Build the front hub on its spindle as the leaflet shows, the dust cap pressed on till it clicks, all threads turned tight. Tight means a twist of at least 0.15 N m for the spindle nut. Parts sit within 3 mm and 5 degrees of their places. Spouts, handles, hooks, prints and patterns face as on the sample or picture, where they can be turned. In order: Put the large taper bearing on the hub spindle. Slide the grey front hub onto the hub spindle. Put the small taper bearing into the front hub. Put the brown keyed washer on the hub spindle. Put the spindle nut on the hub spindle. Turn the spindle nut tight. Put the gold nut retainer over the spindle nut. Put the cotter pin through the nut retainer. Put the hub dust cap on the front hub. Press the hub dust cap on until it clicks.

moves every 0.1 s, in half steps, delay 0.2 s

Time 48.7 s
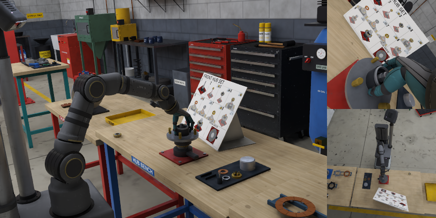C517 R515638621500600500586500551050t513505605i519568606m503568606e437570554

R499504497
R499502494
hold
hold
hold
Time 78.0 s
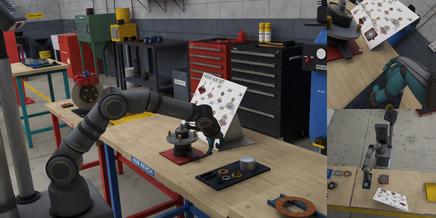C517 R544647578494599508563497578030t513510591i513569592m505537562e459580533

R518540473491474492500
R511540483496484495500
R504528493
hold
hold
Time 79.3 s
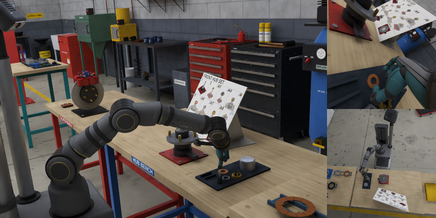C517 R549657570500600501541499591030t513510591i513569592m505537562e467588530

R500512500
R500512500
R500514500
R500514500498500499500
R502514501
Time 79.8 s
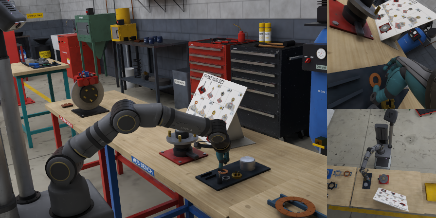C517 R549659570500600501541499591030t513510591i513569592m505537562e467589530

R502512501
R500512500
R500512500
R500512500
R500510500
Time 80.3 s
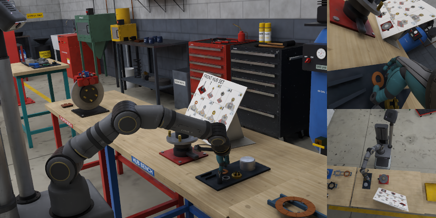C517 R549662570501600500541500591030t513510591i513569592m505537562e468590530

R500508500
R500500500
Ri500499500
hold
hold
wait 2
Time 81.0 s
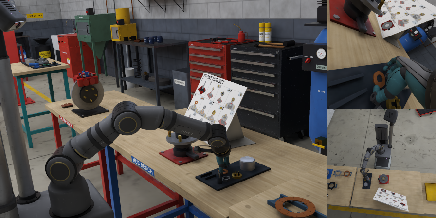C517 R549663570501600500541500591030t513510591i513568591m505537562e468591530

Rt500502500i500498500
Rt501505500i501495500
hold
Rt501505500i501495500
R501500498i500495500
Ri500495500
Rt500502500i500495501
R500502500t499499500i500499500
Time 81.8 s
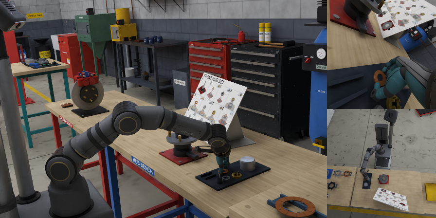C517 R549663570501600500541500591020t514516591i514561591m505537562e468591530

Rt500502499i501498499m500500498
Rm500500497
Rt501505499i501495499
Rm500500497
hold
Rm500500497
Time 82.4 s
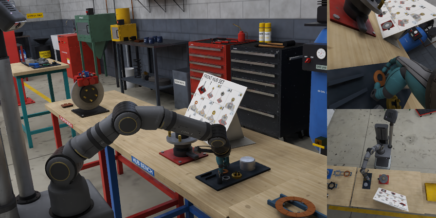C517 R549663570501600500541500591020t514516591i514561591m505537560e468591530

hold
hold
R500496500m500500498
R500488500
R500472500
R500454500
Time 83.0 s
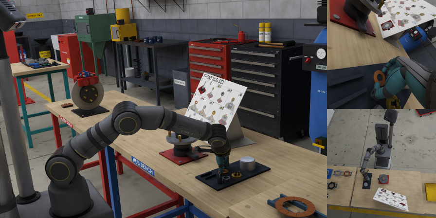C517 R549663570501600500541500591020t514516591i514560592m505537555e468591530

R498428503500502500500
R494410508499508502500
R483410522499520502500
R474420536500532500500
R469434544500542500500
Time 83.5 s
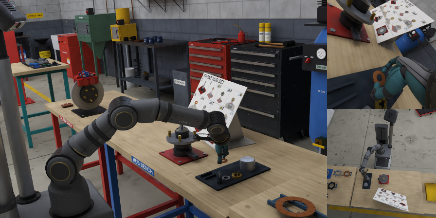C517 R549650571500600500544500590020t514516591i514560592m505537555e466587531

R465442549500544500500
R465448549500546500500
R465450549500546500500
R467450550501546498500
R467450550500544500500
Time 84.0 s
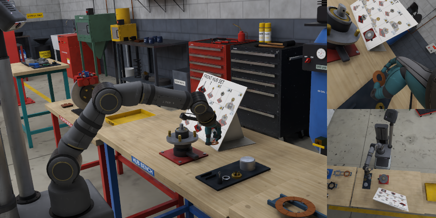C517 R542637581500600499569501572020t514516591i514560592m505537555e453575537

R467454550500544500500
R466460552500546500500
R464468555500546500500
R461474556502546501500
R461480556502546501500
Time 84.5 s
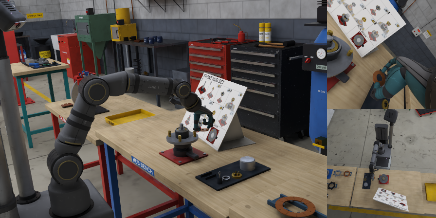C517 R534627592500600499589501546020t514516591i514560592m505537555e442569545

R461486558501546498500
R460494560501546498500
R459500562500546500500
R458504563500548500500
R458506563500546500500
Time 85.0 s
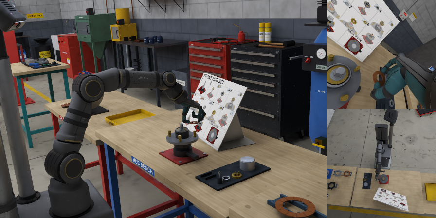C517 R525624605500600500599500513020t514516591i514560592m505537555e436569552

R459508559500544500500
R462510554500540500500
R471514541500532500500
R480516530500522500500
R490512515
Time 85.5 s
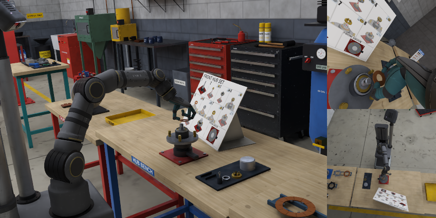C517 R516625618500600499598500481020t514516591i514560592m505537555e435574563

hold
hold
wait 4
R501500498503500499500
R499504497507500497500
R499508494509500497500
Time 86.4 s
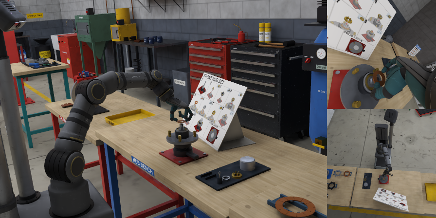C517 R514627621500600499597500474020t514516591i514560592m505537555e435576567

R499512494509500497500
R501512496508500498500
R501512498
R501512498
R501512498
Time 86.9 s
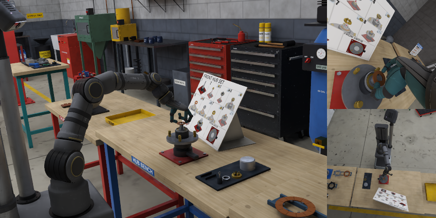C517 R514629620502600505596500474020t514516591i514560592m505537555e434574565

R501512498
R501512498
R501512498
R501512498
R501510498
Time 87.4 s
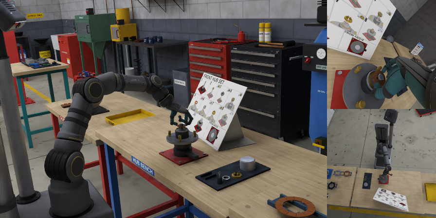C517 R514632620502600506596500474020t514516591i514560592m505537555e434574565

hold
hold
R501500498
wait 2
Rt499502499i500496498
Rt500501500i500499500
Rt500499500i500501500
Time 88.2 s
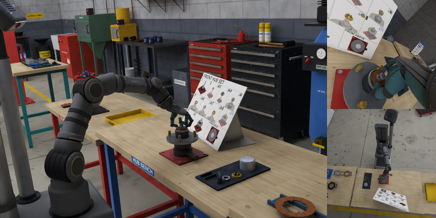C517 R514634620502600506596500474020t514516591i514560592m505537555e434575566

Rt500498500i500502500
Rt500497500i500503500
Ri500504500m500500503
Ri499503500m500500505
Rt499500499m500500505
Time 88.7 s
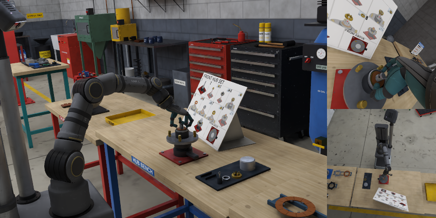C517 R514634620502600506596500474023t514514591i514563592m505537555e434575566

R500496500m500500505
R500486500
R501474498
R501458498
R501450498
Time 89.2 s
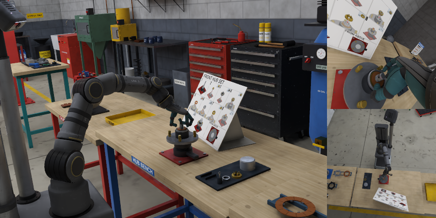C517 R514633620501600506596500474024t513514590i513565592m505536562e434575566

R501454498
R501466498
R501480498
hold
hold
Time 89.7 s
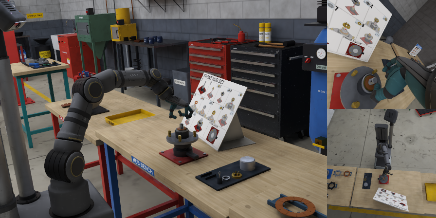C517 R514624620501600506596500474024t513514590i513565592m505536562e434574564

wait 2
Rt501499504i500503504
Rt501492511i499511511
Rt501483513i499519512
Rt499480509i500517507
Rt501483503
Rt499491499i501505499
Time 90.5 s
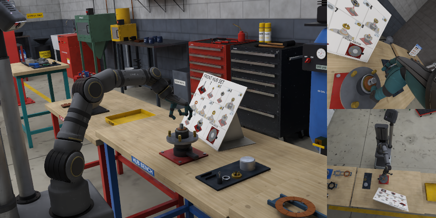C517 R514624620501600506596500474038t514506601i512577603m505536562e434574564

hold
hold
hold
Rt501499500
Rt500499500
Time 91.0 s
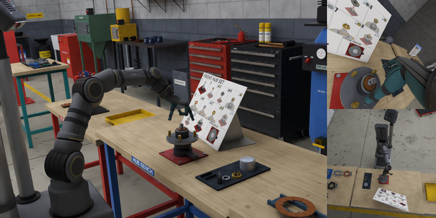C517 R514624620501600506596500474060t513490603i513589604m505536562e434574564

hold
hold
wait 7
R508486488500504500500t500508502i500492502
R516476472500508500500t500513502i500486502
R531474442498516499500t500516501i500484501
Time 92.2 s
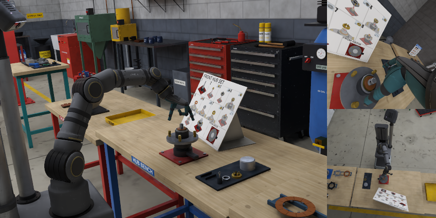C517 R514624620501600506596500474061t513489603i513589604m505536562e434574564

R545486414497522501500t500512500i500488500
R555506395497528501500t500509500i500489500
R559522385499530502500t500510500i500495500
R561538387499532502500t500505500i500495500
R559548388498534503500i500497500
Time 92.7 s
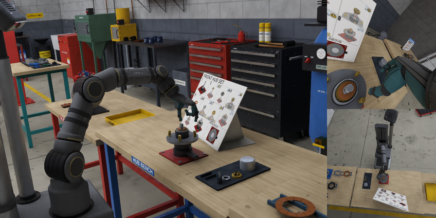C517 R522621605502600504592500460032t513508605i513568606m505536562e435573561

R557556392496534502500t500503500
R556560393497532501500t500502500i500497500
R555564395497532501500t500506499i500493499m500500498
R555566395499532502500t500501500i500499500m500500501
R555566395499532502500i500502500m500500501
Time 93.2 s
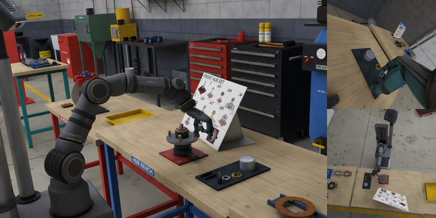C517 R535632582502600502579500439024t513514605i513563606m505536562e441574560

R554566397499530502500
R550568403497528501500
R543568416497524501500
R530562443497518501500
R518550466
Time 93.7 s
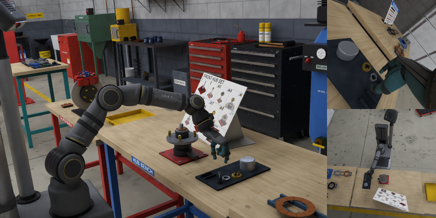C517 R546647560500600501563500423023t513514605i513564605m505536562e451581559

R507530486500504500500
hold
hold
R500500500
hold
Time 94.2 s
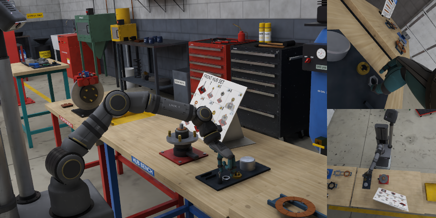C517 R549655554500600500558500419023t513514605i513564605m505536562e457586559

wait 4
R500510500
R500520500500502500500
R500528500
R498526499
R498516499
hold
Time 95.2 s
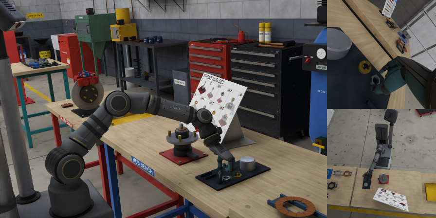C517 R549658554500600500558500419023t513514605i513564605m505536562e458587560

hold
Rt500504500i500497500
Rt500506500i500495500
hold
Rt500505500i500495500
Rt500505500i500495500
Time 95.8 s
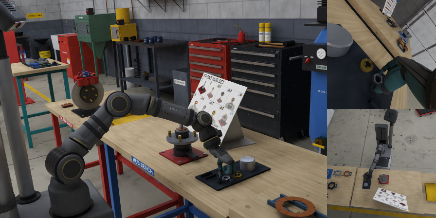C517 R549660554500600500558500418019t513517605i513562605m505536562e458588560

Rt500505500i500495500
Rt500502499i500498499
Rt500506498i501494498m500500499
Rt500510497i501490497m500500497
Rt500511497i501489497
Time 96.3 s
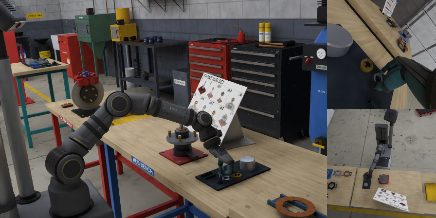C517 R549660554500600500558500418013t513521605i513558605m505536562e458588560

Rt501511497m500500497
Rm500500497
hold
Rm500500497
hold
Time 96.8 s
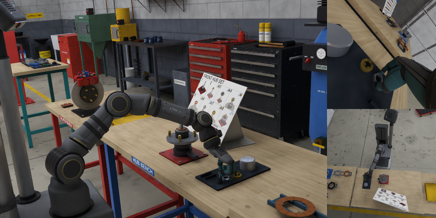C517 R549660554500600500558500418012t513522604i513557605m505537558e458588560

hold
R500482500m500500498
R497462505500498500500
R490436522500490500500
R480424542500482500500m500501498
R466420566500472500500
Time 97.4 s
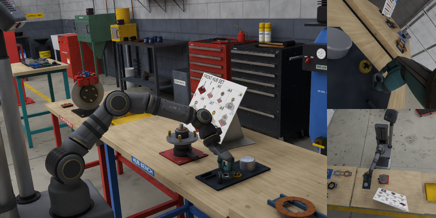C517 R549656554500600500558500419012t513522604i513557605m505537554e457587560

R458426582500466500500
R451430592499460502500
R450432597499458502500
R449432598500458500500
R450434597500460500500
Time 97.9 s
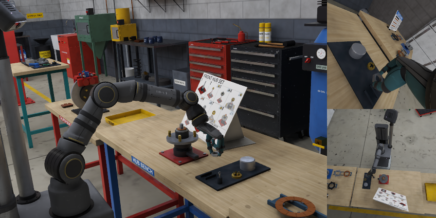C517 R541640570500600500575500434012t513522604i513557605m505538553e448578559

R450434597500460500500
R450434597500458500500
R449438598500458500500
R448442600502458501500
R446454603502456501500
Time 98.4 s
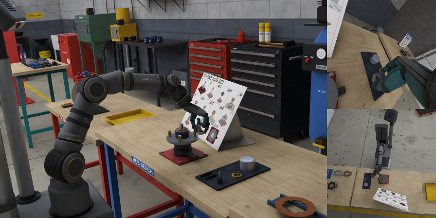C517 R530626591501600500592499461012t513522604i513557605m505538553e438572558

R446468603502456501500
R449494598500458500500
R456518588500464500500
R468530567500472500500
R480530542500482500500
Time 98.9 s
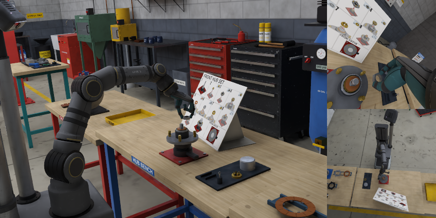C517 R518619613500600500600500492012t513522604i513557605m505538553e434571559

R490520519
hold
hold
hold
hold
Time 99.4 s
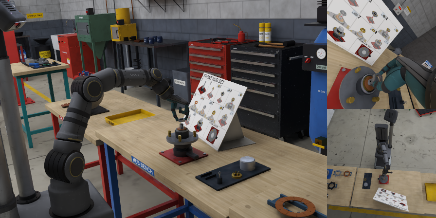C517 R514624621500600500600500502012t513522604i513557605m505538553e434572561

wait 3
R501502498
R499506497t500510498
R498510496
R498512496500502500500
R498512496
R499512497
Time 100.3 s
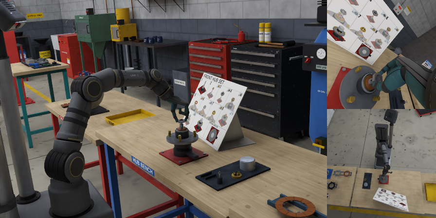C517 R514625621500600500600500502012t513522604i513557605m505538553e433572561

R501512498
R501512498
R501512498
R501512498
R501512498
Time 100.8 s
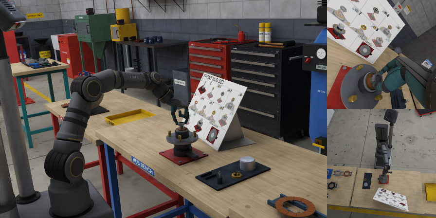C517 R514628620500600500600500501012t512522604i513557605m505538553e433572561

R501512498
R501510498
R501510498
R501508498
R501498498
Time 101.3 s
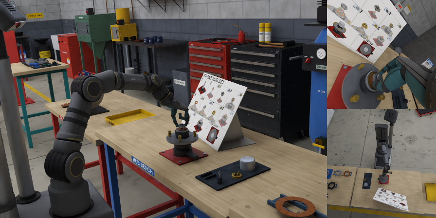C517 R514630620501600500600499501012t513522604i513557605m505538553e433572561

hold
hold
hold
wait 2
R501500498502520501500
R502500497501538503500
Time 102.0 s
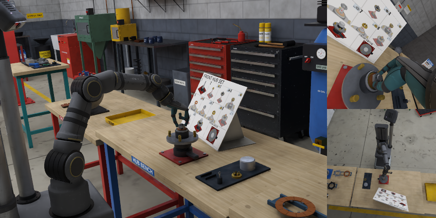C517 R514630621500600500600500501012t513522604i513557605m505538553e433572561

R504500498502554501500
R502500497500558500500
R502500497500558500500
R502500497500554500500t501508498i501493498
R501500498500538500500t500503500i500498500
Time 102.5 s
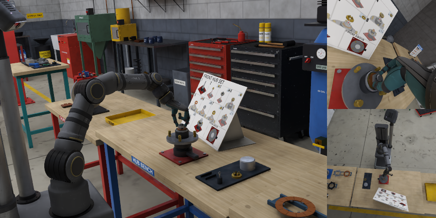C517 R514630620500600501596500471012t512522605i513557605m505538553e435576567

Rt500499500i500501500
Rt500499500i500502500
R501500498500502500500t500498500i500502500
Rt500498500i500502500
Rt500497500i500503500
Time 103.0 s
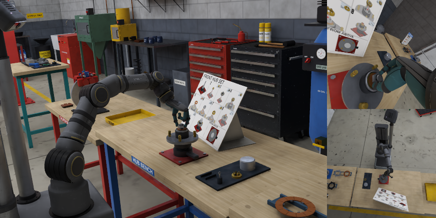C517 R514630620500600501587500451015t512520605i513558605m505538553e437581572

Rt501496500i500502500m500500501
Rt501497500m500499505
Ri500501501
R502498501m500500505
R511498517500498500500i500501500m500500505
R518498531500496500500
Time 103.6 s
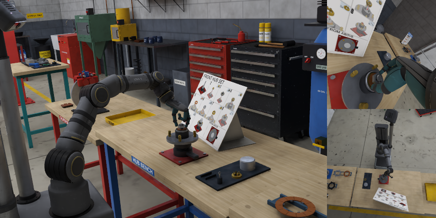C517 R514630620500600500587500451020t513516605i513561605m505537556e437581572

R504500527500494500500m500500503
R481500507500494500500
R467498478500494500500m500500501
R468498457500494500500
R484500448
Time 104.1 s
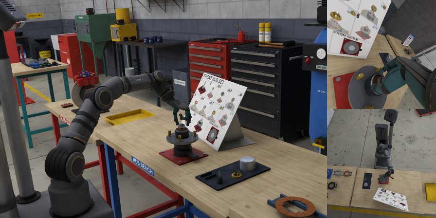C517 R515630625500600500589500454021t513516605i513562605m505537562e438584575

R500500452502494501500i499495500
R522500471i500495500
R538500494500494500500i500499500
R539500521500494500500
R530500541500494500500
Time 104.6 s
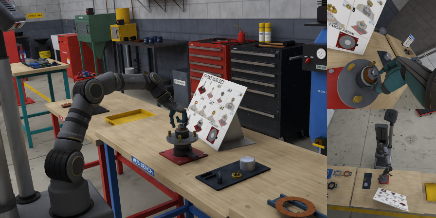C517 R512630616500600501590501457021t513516605i513562605m505537562e434576568

R513500549500494500500t502502500
R499500545t505506500
R479500524500496500500t504507499
R466500501500494500500t501503500
R464498474t499500500
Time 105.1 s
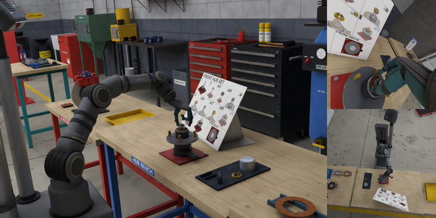C517 R517630623499600500592500461023t512514605i513562605m505537562e439583573

R473498454500494500500t499499500
R489500447500494500500
R506500451502494501500
R525498473500494500500i500495499
R537498498i500498500
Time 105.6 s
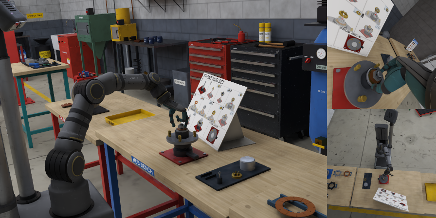C517 R511630619500600500594500465022t513516604i513566606m505537562e433576567

R536500526500496500500
R526500544500494500500i500501500
R510500550
R495500544500494500500t506505500
R477500523500494500500t505506500
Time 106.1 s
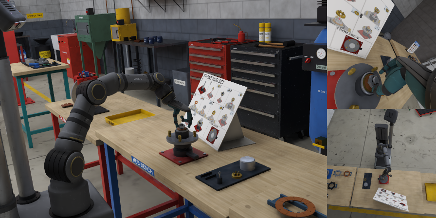C517 R516630619499600500595501469025t508511604i513562605m505537562e436578569

R465500498t502503500
R467498471501494498500t500501500
R477498451500494500500
R495500446502494501500
R510500452501494503500t499499500i499495500
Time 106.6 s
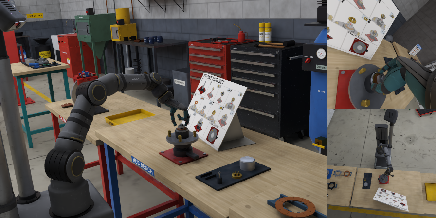C517 R512630623500600500596500473021t514517604i513564605m505537562e434577569

R527500477i499494500
R537500503500496500500i500498500
R533500529500494500500
R522500546500494500500i500501500
R503500550500494500500t503502500
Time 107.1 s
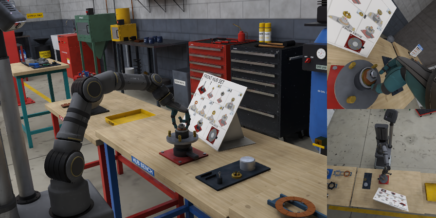C517 R515630616499600501597501477021t513516604i512562605m505537562e434574564

R492500545t505506500
R488500528501496498500t505507500
Rt501503500
hold
R500498500500500500500t499499500
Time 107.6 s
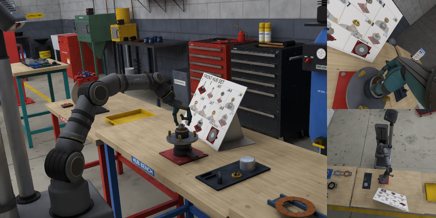C517 R516630625499600500598501481021t513516605i512563605m505537562e436579569

hold
hold
R486500488500498500500
R474500478500496500500
R472498462500494500500
